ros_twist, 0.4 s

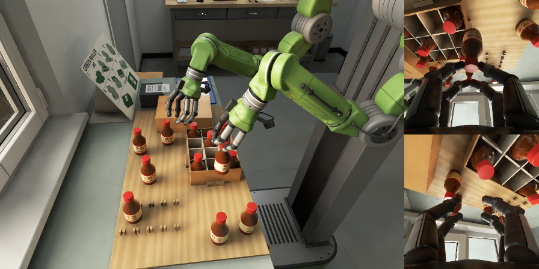R 535 -59 940, 40 23 -88, -49 87 0, 38, tips 18 -27 146, 18 27 147, -18 26 146, -18 -26 146. L 421 142 991, 47 -8 -88, 18 98 1, 20, tips 18 17 146, 18 -19 146, -18 -6 142, -18 4 141. Base. Camera 538 655 1454, -10 -76 -64, -99 12 1

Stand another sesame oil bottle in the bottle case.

right_twist: {linear: {x: 0.116, y: -0.070, z: -0.019}, angular: {x: 0.00, y: -0.01, z: -0.08}}
right_gripper: {position: 0.037}
right_thumb: {thumb_x: 0.000, thumb_y: 0.000, thumb_z: 0.000}
right_index: {index_x: 0.000, index_y: 0.000, index_z: 0.000}
right_middle: {middle_x: 0.000, middle_y: 0.000, middle_z: 0.000}
right_ring: {ring_x: 0.000, ring_y: 0.000, ring_z: 0.000}
left_twist: {linear: {x: 0.028, y: -0.086, z: -0.017}, angular: {x: -0.01, y: 0.00, z: -0.17}}
left_gripper: {position: 0.005}
left_thumb: {thumb_x: 0.000, thumb_y: 0.000, thumb_z: 0.000}
left_index: {index_x: 0.000, index_y: 0.000, index_z: 0.000}
left_middle: {middle_x: 0.000, middle_y: 0.000, middle_z: 0.000}
left_ring: {ring_x: 0.000, ring_y: 0.000, ring_z: 0.000}
cmd_vel: {linear: {x: 0.000, y: 0.000}, angular: {z: 0.000}}
